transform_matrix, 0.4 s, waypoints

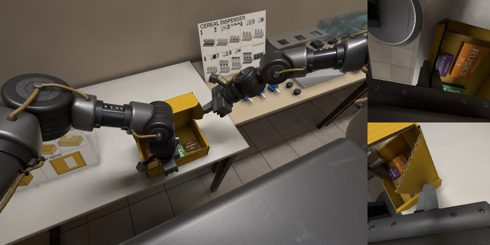R 481 -263 149, 30 59 -75, 90 -44 1, 0. L 369 -74 36, 0 -1 -100, 100 -1 0, 3. Base. Camera 116 -29 678, 53 -23 -81, -40 -92 0
right matrix: 0.325 0.897 0.298 0.481 0.680 -0.441 0.586 -0.263 0.658 0.012 -0.753 0.149; gripper: 0.000
left matrix: 0.013 1.000 0.003 0.369 1.000 -0.013 -0.007 -0.074 -0.007 0.003 -1.000 0.036; gripper: 0.003
base: 0.000 0.000 0.000

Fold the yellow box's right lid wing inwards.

right matrix: 0.377 0.667 0.642 0.492 0.343 -0.745 0.573 -0.210 0.861 0.004 -0.509 0.147
left matrix: 0.012 1.000 0.000 0.369 1.000 -0.012 -0.002 -0.075 -0.002 0.000 -1.000 0.036; gripper: 0.000
